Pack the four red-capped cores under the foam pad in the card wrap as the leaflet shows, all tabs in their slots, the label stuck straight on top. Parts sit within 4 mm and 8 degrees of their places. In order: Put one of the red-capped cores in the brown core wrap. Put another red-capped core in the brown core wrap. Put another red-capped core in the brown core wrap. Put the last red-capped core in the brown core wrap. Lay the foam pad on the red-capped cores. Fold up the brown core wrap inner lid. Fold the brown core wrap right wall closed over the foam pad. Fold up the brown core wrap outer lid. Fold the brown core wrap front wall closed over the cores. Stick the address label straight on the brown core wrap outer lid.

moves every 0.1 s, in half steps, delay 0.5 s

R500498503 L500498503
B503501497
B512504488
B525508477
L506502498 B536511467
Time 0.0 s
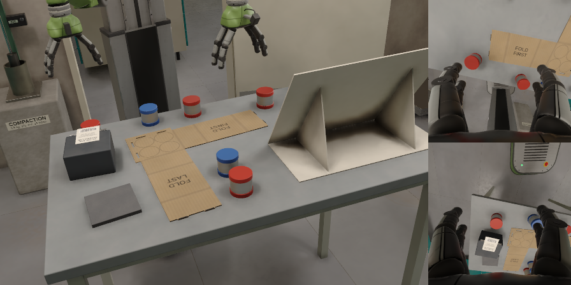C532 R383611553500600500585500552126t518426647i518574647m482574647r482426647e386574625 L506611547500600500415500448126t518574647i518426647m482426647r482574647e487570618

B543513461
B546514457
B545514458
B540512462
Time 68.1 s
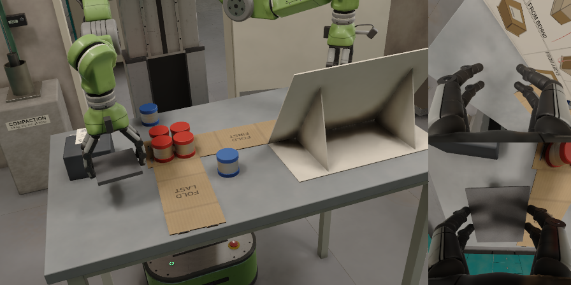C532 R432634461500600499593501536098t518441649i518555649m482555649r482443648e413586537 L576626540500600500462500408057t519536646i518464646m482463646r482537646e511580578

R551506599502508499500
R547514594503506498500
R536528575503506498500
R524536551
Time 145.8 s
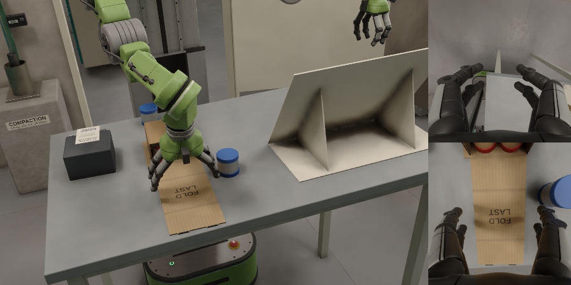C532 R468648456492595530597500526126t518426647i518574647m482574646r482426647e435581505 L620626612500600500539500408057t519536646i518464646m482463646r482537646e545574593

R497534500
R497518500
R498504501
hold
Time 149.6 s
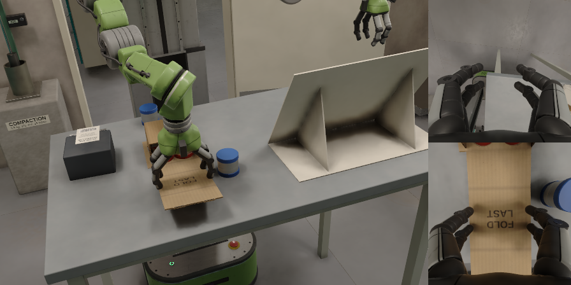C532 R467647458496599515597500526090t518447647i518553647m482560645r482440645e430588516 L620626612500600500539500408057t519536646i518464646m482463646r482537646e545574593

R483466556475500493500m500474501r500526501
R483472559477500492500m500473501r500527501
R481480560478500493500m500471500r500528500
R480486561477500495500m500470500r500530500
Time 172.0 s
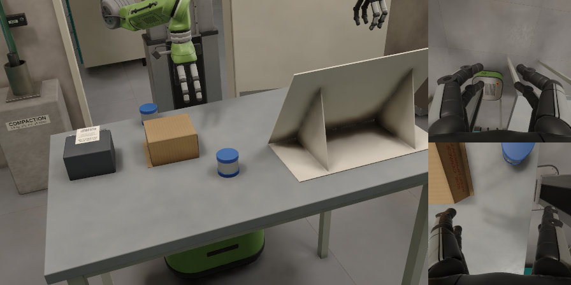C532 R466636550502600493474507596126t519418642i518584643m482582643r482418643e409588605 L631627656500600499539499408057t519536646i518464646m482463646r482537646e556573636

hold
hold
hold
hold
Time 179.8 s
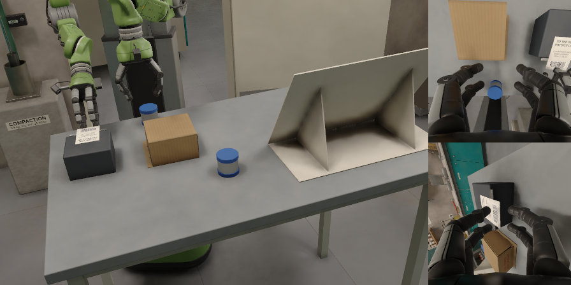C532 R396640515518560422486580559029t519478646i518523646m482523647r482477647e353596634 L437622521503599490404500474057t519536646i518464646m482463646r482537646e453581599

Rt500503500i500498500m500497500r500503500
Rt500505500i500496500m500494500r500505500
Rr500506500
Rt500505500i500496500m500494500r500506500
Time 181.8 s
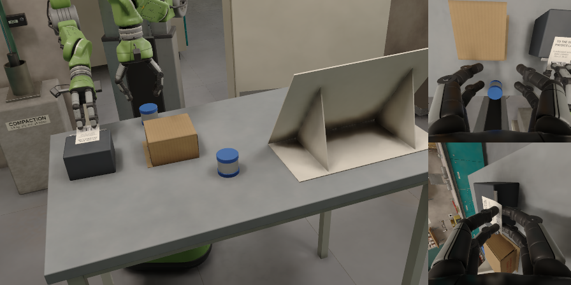C532 R397641511519560422486580559000t519492646i518508647m482508647r482492647e355597631 L437622521503599490404500474057t519536646i518464646m482463646r482537646e453581599

hold
hold
R500480503 Lt500495500i500505500m500505500r500495500
R500456503
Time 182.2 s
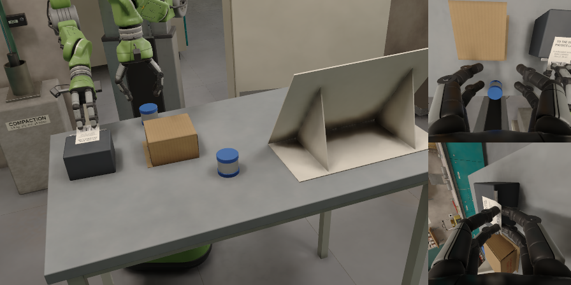C532 R397640511519560422486580558000t519493646i518507646m482506647r482493646e355597631 L437622521503599490404500474057t519536646i518464646m482463646r482537646e453581599

R501434504 Li500505500
R501426502 Lt500496500i500505500m500505500r500496500
R501434502 Lt500496500i500505500m500505500r500496500
R500450500 Lt500496500i500505500r500496500
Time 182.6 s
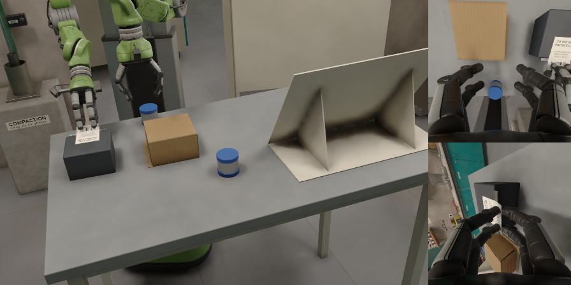C532 R397640511519560422486580558000t519494646i518507646m482506647r482494647e355597631 L437622521503599490404500474057t519536646i518464646m482463646r482537646e453581599

R500472500 Lt500496500i500505500m500505500r500496500
Lt500496500i500505500m500504500r500496500
Lt500496500i500505500m500504500r500496500
Lt500496500i500505500m500504500r500496500
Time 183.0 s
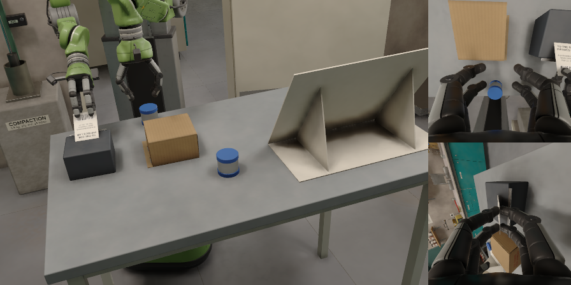C532 R397629512519560422486580559000t519494646i518506646m482506647r482494647e355596631 L437622521503599490404500474047t519531646i518469646m482468646r482532646e453581599

Lt500496500i500505500m500504500r500496500
Lt500496500i500505500m500504500r500496500
R501498502 Lt500496500i500505500m500504500r500496500
Lt500496500i500505500m500504500r500496500
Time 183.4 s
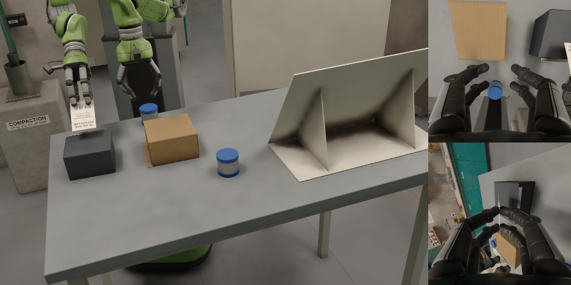C532 R397623511519560422486580559000t519494646i518506646m482506647r482494647e355595630 L437622521503599490404500474036t519526646i518474646m482473646r482528646e453581599

Lt500496500i500505500m500504500r500496500
Lt500496500i500505500m500504500r500496500
Lt500496500i500505500m500504500r500496500
Lt500496500i500505500m500504500r500496500
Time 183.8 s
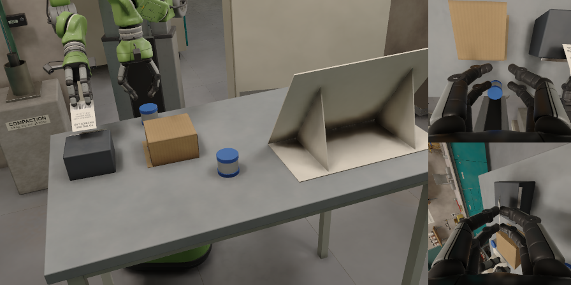C532 R397623511519560422486580559000t519494646i518506646m482506647r482494647e355595630 L437622521503599490404500474025t519521646i518480646m482478646r482523646e453581599

Lt500496500i500505500m500504500r500496500
Lt500496500i500505500m500504500r500496500
Lt500496500i500505500m500504500r500496500
Lt500496500i500505500m500504500r500496500
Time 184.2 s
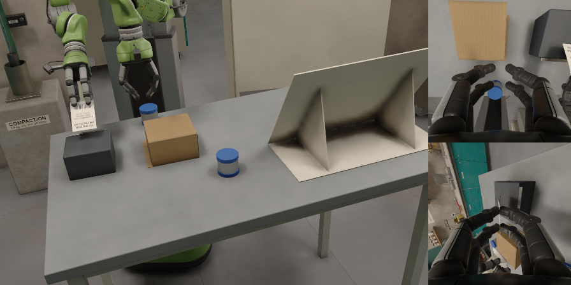C532 R397623511519560422486580559000t519494646i518506646m482506647r482494647e355595630 L437622521503599490404500474013t519516646i518486646m482483646r482518646e453581599

Lt500496500m500504500r500496500
Ri500490495m500488494r500514493 Lt500496500m500504500r500496500
Lt500496500m500504500r500496500 B502507500
Lm500505500r500496500 B505518500
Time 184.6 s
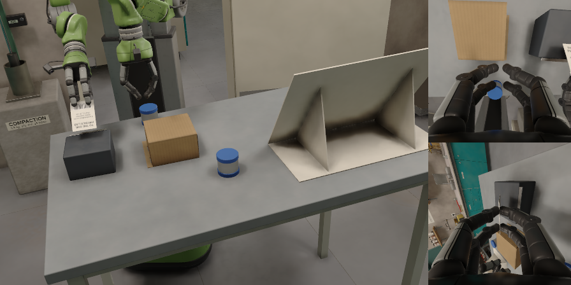C532 R397623511519560422486580559000t519494646i518506646m482506647r482494647e355595630 L437622521503599490404500474003t519511646i518492647m482487646r482514646e453581599

Lr500496500 B508531500
Lt500497499i500505498m500502499r500498499 B510542499
Lt500495498i500508497m500505498r500495498 B512551499
B514556500
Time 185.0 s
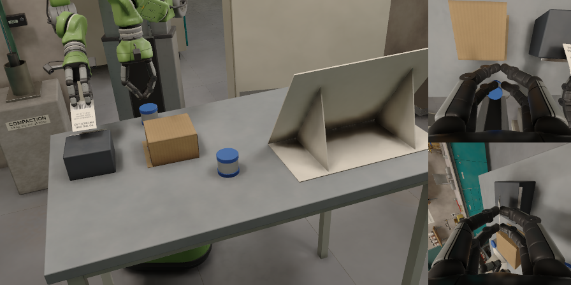C532 R397623511519560422486580559000t519494646i518506646m482506647r482494647e355595630 L437622521503599490404500474000t519508647i518494647m482491646r482510646e453581599

Lm500505498 B515558500
B515559499
B514556499
Li500507497 B513549500
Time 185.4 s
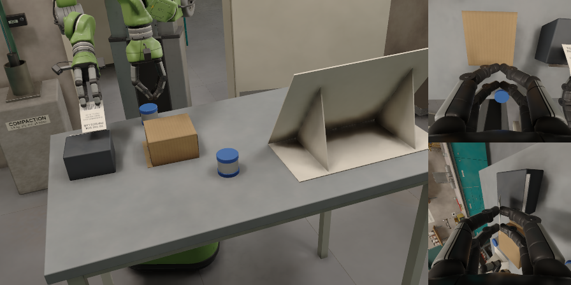C532 R407623508519560422486580558000t519494646i518506646m482506647r482494647e366595627 L446622518503599490403501474000t519507647i518494648m482494647r482507647e465581596

Lt500496498i500506497 B511541500
B508531500
B504519500
Lm500504498
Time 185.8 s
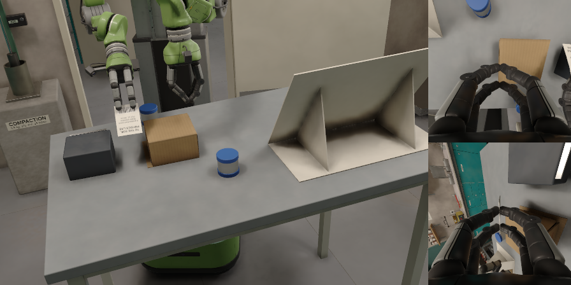C532 R432623500518560422486580559000t519494646i518506646m482506647r482494647e390595620 L472622510503599490403500474000t519506647i518494647m482494647r482507646e488581588

Lt500497498
hold
Li500505497r500496498
hold
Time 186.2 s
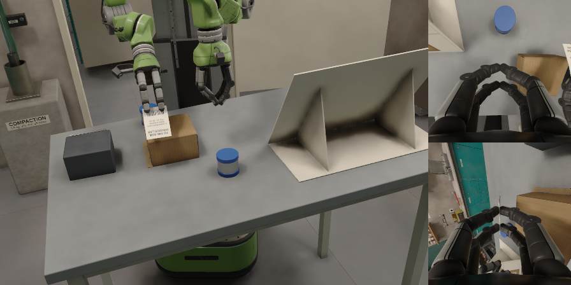C532 R451623494518560422486580559000t519494646i518506646m482506647r482494647e409595614 L491622504502600490403500474000t519506647i518494647m482494647r482507646e507581582

hold
hold
Li500505498
hold
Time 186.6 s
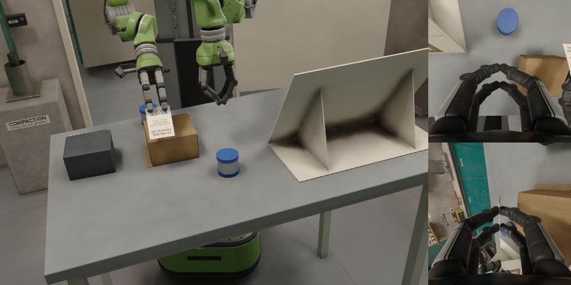C532 R450622495518560422486580558000t519494646i518506646m482506647r482494647e409595614 L490622505503599490403500474000t519507647i518494647m482494646r482507646e507581582

hold
R500496514 L487494478498500504500t500497498
R503494525503498500500 L475494454497502510500
R505498531504498502500 L458496441495502513500
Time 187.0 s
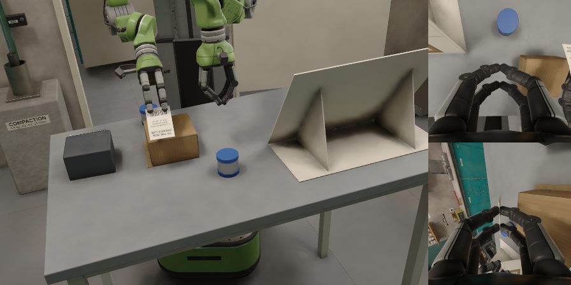C532 R451623494518560422486580559000t519494646i518506646m482506647r482494647e409595614 L491622504503599490403500474000t519507646i518494647m482494646r482507646e507581582

R506500533504498502500 L441500444496502515500t500498499i500504498
R505500538506498501500 L421500455494502516500r500497498
R505500541t500508496r500515492 L412500469494502519500m500503498
R504504537503498500500 L409504486493502517500
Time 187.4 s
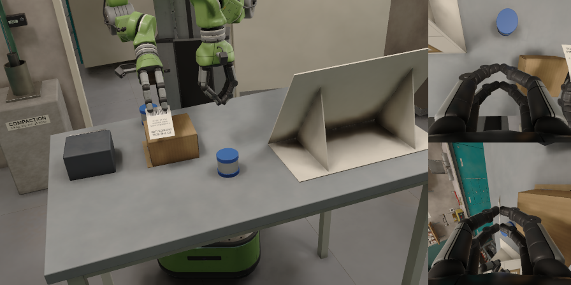C532 R451622497519560422486580559000t519494646i518506646m482506647r482494647e408595615 L489622501501599489403498474000t519507646i518494647m482494646r482507646e506581578

R505508531503498500500 L413510498493502517500
R505510524504498499500 L433520506494500516500
R503512518 L457524509496500512500
R503508510 L479518508
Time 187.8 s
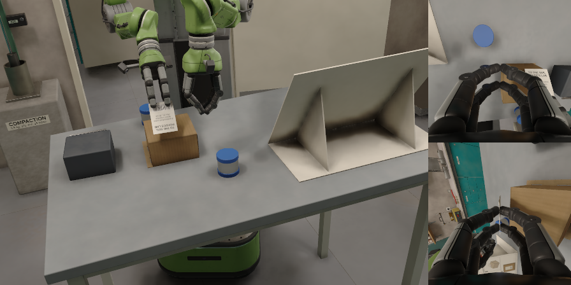C532 R452622502519563425484578561000t519494646i518506646m482506647r482494647e406594618 L478622491492599488404489476000t519507646i518494646m482494646r482507646e503580570

R503502505501500502500
R501500502
hold
L500498503498500501500
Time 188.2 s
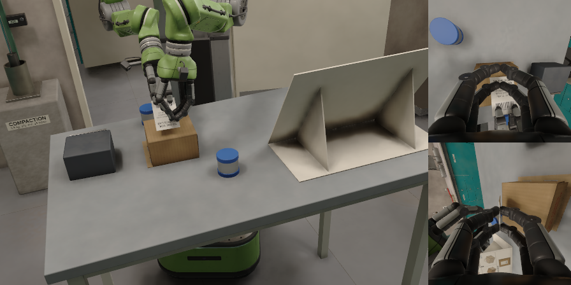C532 R453624509520565426484576563000t519494646i518506646m482506647r482494646e403593622 L460624489481597484405478477000t519507646i518494646m482494646r482507645e500582569

hold
R501498502
R504498502 L501500502
hold
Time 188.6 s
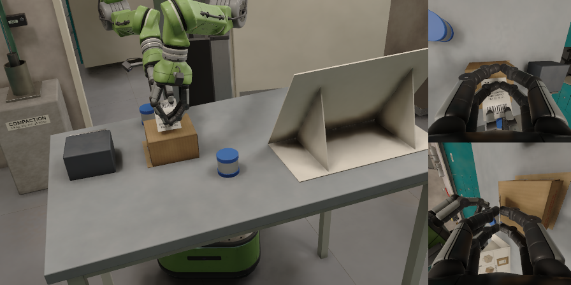C532 R453625510519566427483575564000t519494646i518506646m482506647r482494646e403593622 L457627490478596484406475477000t519507646i518494646m482494646r482507645e500583570

hold
Lt500498499
hold
R501504502500498500500
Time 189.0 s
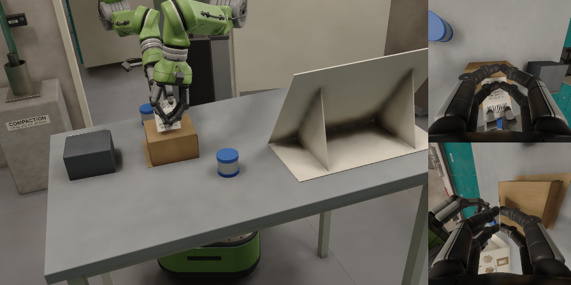C532 R453625510519566427483575564000t519494646i518506646m482506647r482494646e403593622 L457627490478596483406474477000t519507646i518494646m482494646r482507645e500584570

R501514502500496500500
R501522502
R499524506503498500500
R500524510507498503500
R499522513510500503500
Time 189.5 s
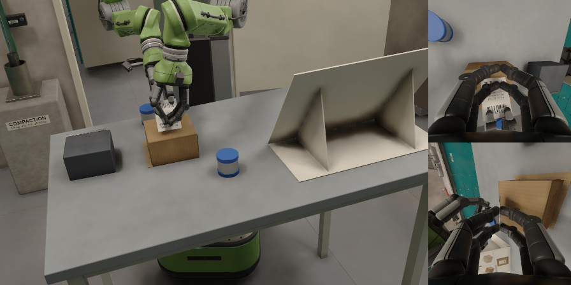C532 R453625510520566427483575564000t519494646i518506646m482506647r482494646e403593622 L457627490478596483406474477000t519507646i518494646m482494646r482507645e500584570

R498522511510500503500
R499522508510500503500
R499518506508500501500
R501510504
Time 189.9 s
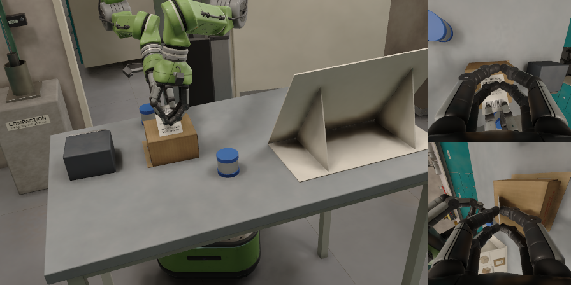C532 R453630510521567429482574564000t519494646i518506646m482506647r482494646e403593622 L457627490478596483406474477000t519507646i518494646m482494646r482507645e500584570

hold
R501498502
hold
hold
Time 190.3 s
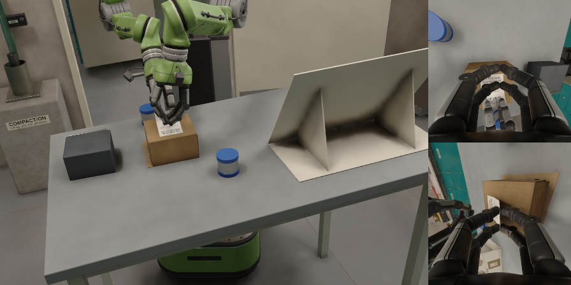C532 R453635512519572434480569569000t519494646i518506646m482506647r482494646e404593622 L457627490478596483406474477000t519507646i518494646m482494646r482507645e500584570

Rt500511494i500486493m500483491r500519489 L501504504
R500500503t500521487i500472482m500469480r500533477 L500512507
R501500504t500531478i500459467m500457464r500544461 L500516510
Rt500531477i500458466m500456463r500544460 L498516511
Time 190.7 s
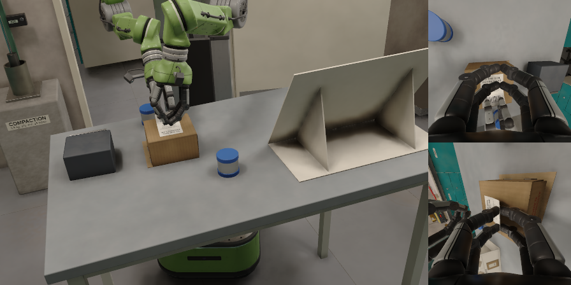C532 R453636512519573434480568570000t519494646i518506646m482506647r482494646e404594621 L457627490478596483406474477000t519507646i518494646m482494646r482507645e500584570

R499502506t500530478r500544461 L498514511
R499504506 L499514513
R499506506 L501514512
R501506504 L500514510
